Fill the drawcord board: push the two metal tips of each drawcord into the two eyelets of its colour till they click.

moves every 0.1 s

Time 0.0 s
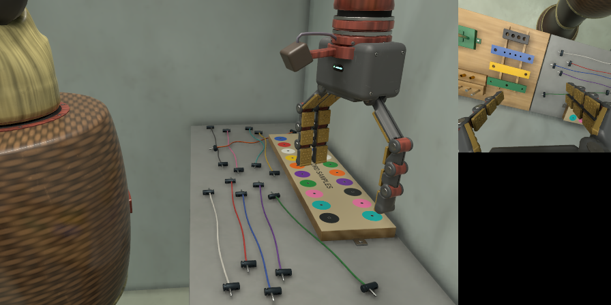C523 R533559359500600500463500593132e467411379

R499498501500500500460
R501493503500500500460
R505485507500500500460
R507479509500490500500
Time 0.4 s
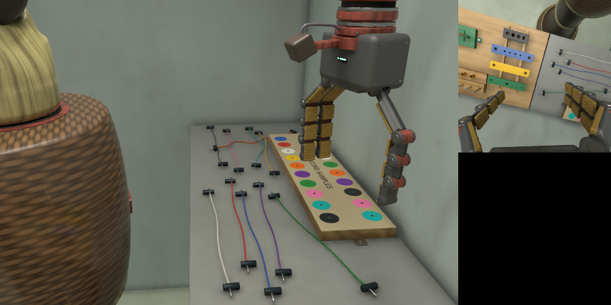C523 R535556361500600500463500593125e466410379

R507479509500474500460
R507483507500460500460
R506486505500453500460
R506488503501451500460
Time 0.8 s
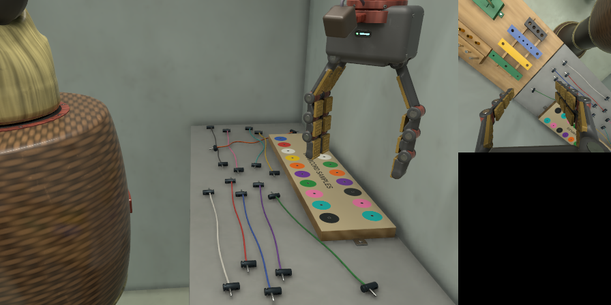C523 R538550363500600500419500559090e465408382

R506488503501450500460
R506488504500452499460
R505488506500454499464
R505488506500460500500
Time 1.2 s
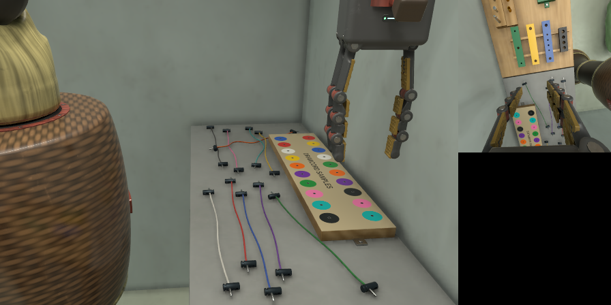C523 R541546365500600500400500497053e464407382

R505488506500468500500
R505489506500480500500
R503488506
R502490504
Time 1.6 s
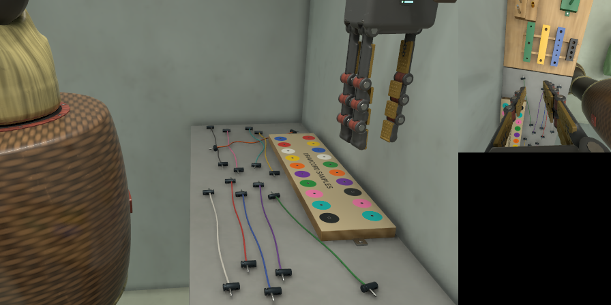C523 R543542367500600500404500473040e464406384

hold
hold
hold
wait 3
R497497501
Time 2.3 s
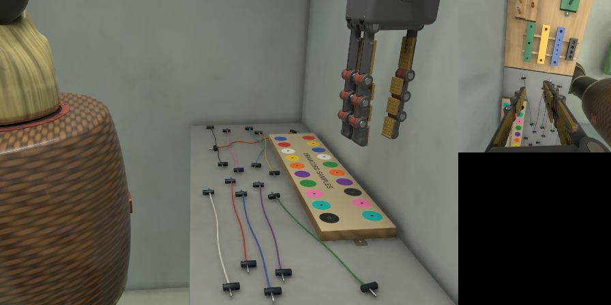C523 R543541367500600500404500474040e463406384

hold
R497497501
hold
hold
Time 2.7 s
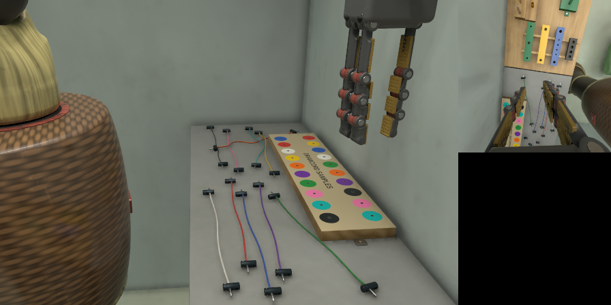C523 R543541367500600500404500474040e463406384

hold
B501504500
B502512500
B505522500
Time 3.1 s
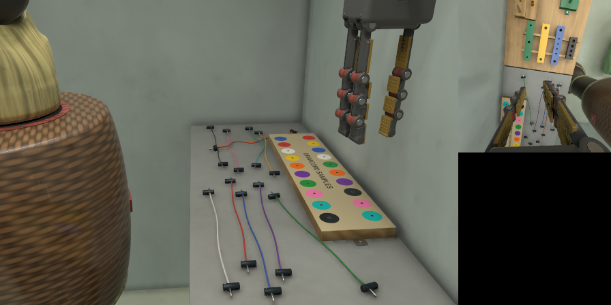C523 R543541368500600501403500474040e462406386

B507532500
B509542500
B510551500
B512559500
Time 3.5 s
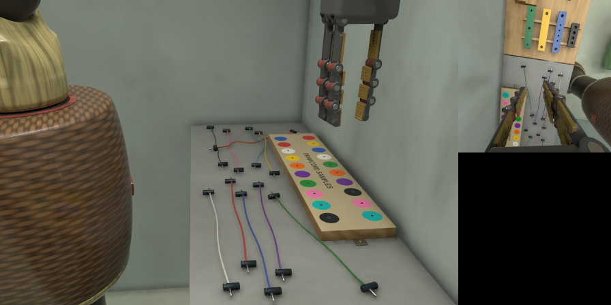C523 R539541388500600500404500474040e459405402

B513564499
B514569499
B515571500
B515573500
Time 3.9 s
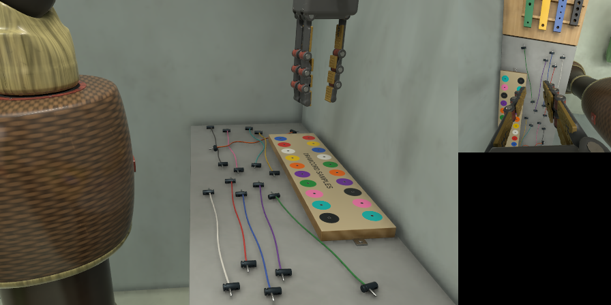C523 R535541416500600500403500474040e455406429

B515572500
B514570500
B514566500
B513561500
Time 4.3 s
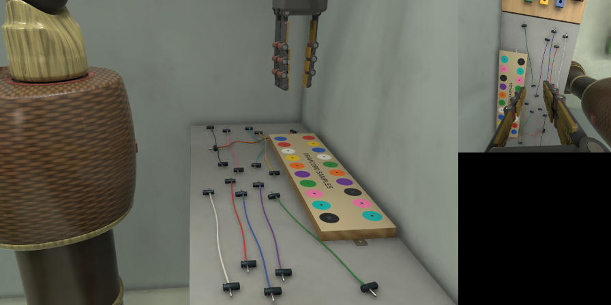C523 R530541444500600500403500474040e451406457

B512555499
B509547500
B507538500
B506528500
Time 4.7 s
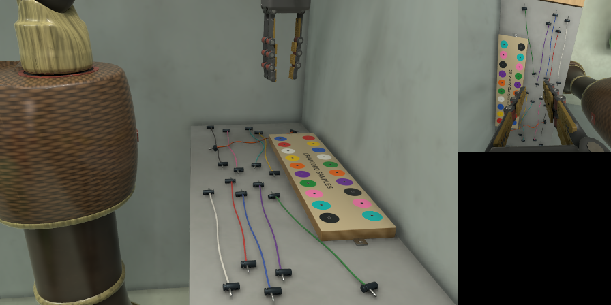C523 R527540462500600500403500474040e447406477

B504518500
hold
hold
hold
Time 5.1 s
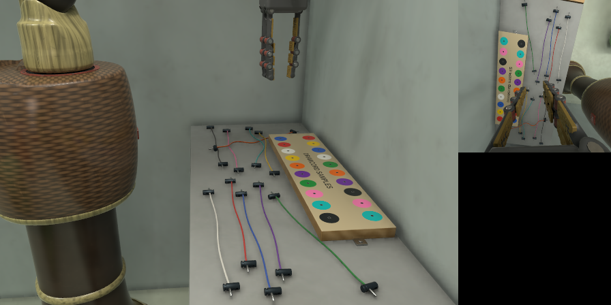C523 R526541464500600500403500474040e447406481

hold
hold
hold
hold
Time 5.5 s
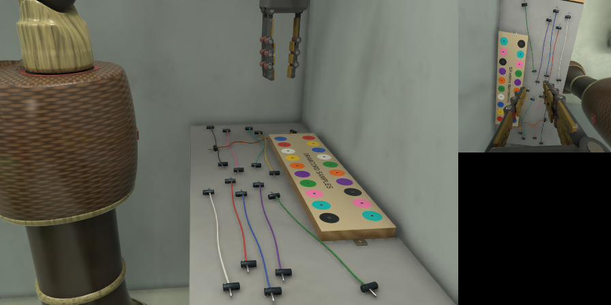C523 R526541464500600500403500474040e447406481

R498502500e503505500
R498508499e503511500
R498515500e503519500
R499521501e504524500
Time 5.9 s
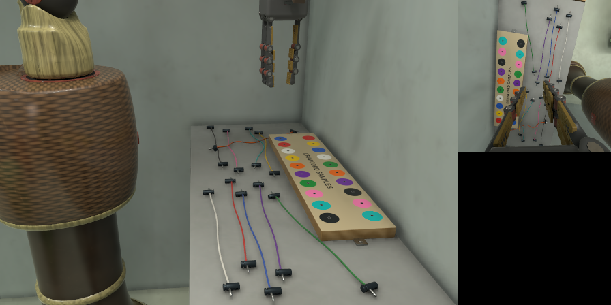C523 R526545464500600500403500474040e447409481

R499526501e505526500
R498525501e505526500
R498523501e504525500
R498520501e502524500
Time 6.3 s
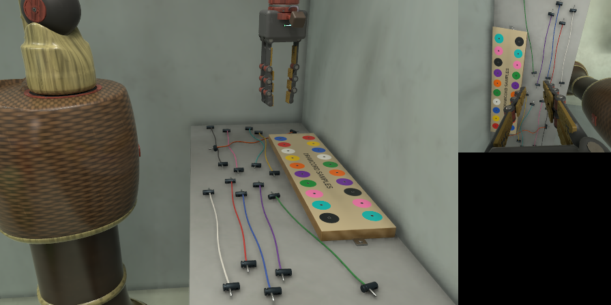C523 R526556464500600500403500474040e447419481

R498521500e503525500
R499521500e503525500
R499521500e504525500
R499520501e503524500
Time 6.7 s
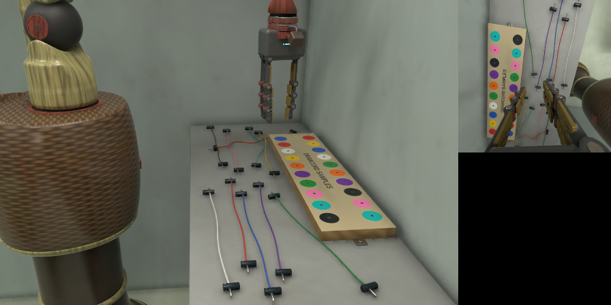C523 R526565464500600500403500474040e447428481

R499520501e503523500
R498519501e503523500
R499519500e503522500
R498518500e502522500
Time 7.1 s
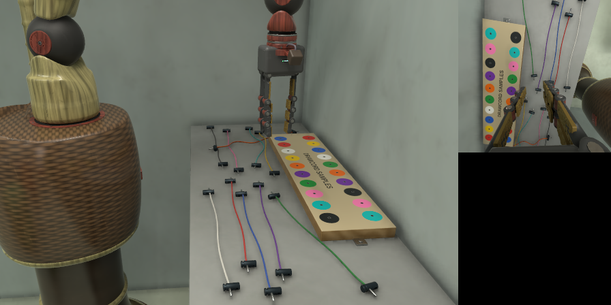C523 R526574464500600500403500474040e447437481

R499519500e503523500
R499517501e501522501
R499513501e500520501
R499505501e500513501
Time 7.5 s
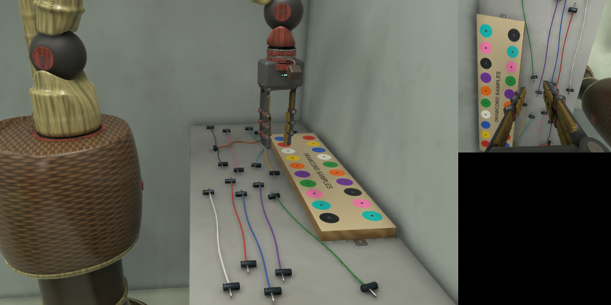C523 R527581464500600500403500474040e447445481

hold
hold
hold
hold
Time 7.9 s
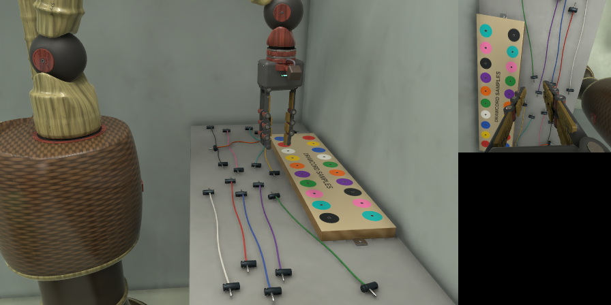C523 R526581464500600500403500474040e447446481

hold
R498506500
R498514500500499500500
R498528500500495500500
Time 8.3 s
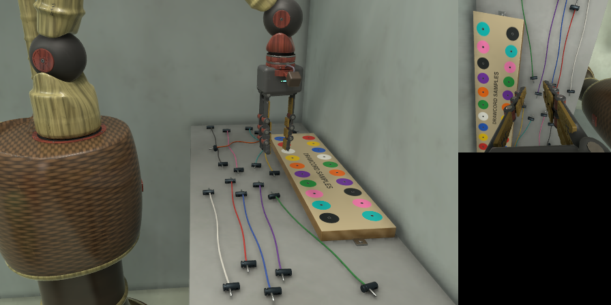C523 R526585464499600500404500473040e448447481

R500536500500490499500
R499540501500486499500
R499536501500486499500
R499525500500490499500
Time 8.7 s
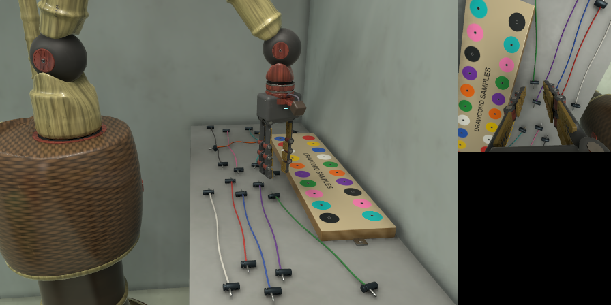C523 R527600464500600500410500456040e456454479

R499516500
hold
hold
hold
